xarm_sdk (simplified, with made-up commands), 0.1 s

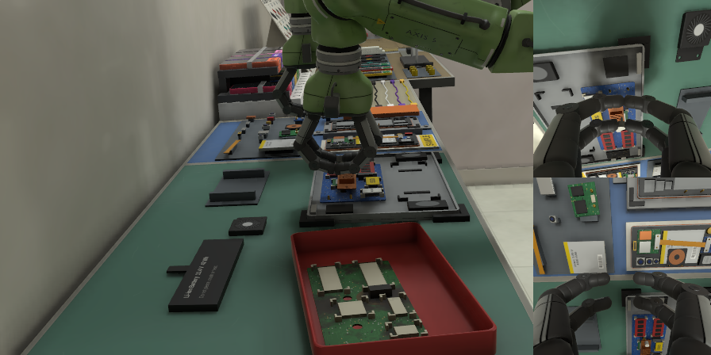R 481 -153 75, 0 0 -100, -100 1 0, 28, tips 19 -22 131, 18 22 131, -18 22 131, -18 -22 130. L 436 128 52, 6 -14 -99, 99 -13 8, 0, tips 18 8 130, 18 -5 130, -18 -12 130, -18 11 130. Base. Camera 419 1044 324, 12 -95 -29, -99 -10 -8
right.set_servo_cartesian([481.0, -152.5, 74.8, -180.0, -0.1, -90.8])
right.set_gripper_position(187)
right.move_thumb(18.6, -22.2, 130.7)
right.move_index(18.4, 21.6, 130.5)
right.move_middle(-18.4, 22.4, 130.6)
right.move_ring(-18.4, -22.4, 130.5)
left.set_servo_cartesian([435.8, 127.7, 51.7, 175.3, 7.6, 82.1])
left.set_gripper_position(0)
left.move_thumb(18.4, 8.1, 129.8)
left.move_index(18.4, -4.9, 129.9)
left.move_middle(-18.4, -11.8, 130.3)
left.move_ring(-18.4, 11.4, 130.4)
base.move(0.0, 0.0, 0.0)

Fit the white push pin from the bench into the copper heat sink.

right.set_servo_cartesian([481.1, -152.7, 74.7, -180.0, -0.2, -90.8])
right.set_gripper_position(184)
right.move_thumb(18.5, -22.1, 130.7)
right.move_index(18.4, 21.9, 130.1)
right.move_middle(-18.4, 22.2, 130.5)
right.move_ring(-18.4, -22.2, 130.4)
left.set_servo_cartesian([430.4, 128.7, 48.2, 179.0, 12.0, 87.3])
left.set_gripper_position(2)
left.move_thumb(18.4, 6.2, 129.0)
left.move_index(18.4, -2.0, 128.3)
left.move_middle(-18.4, -8.7, 129.0)
left.move_ring(-18.4, 8.3, 129.1)
base.move(0.1, -0.1, 0.0)
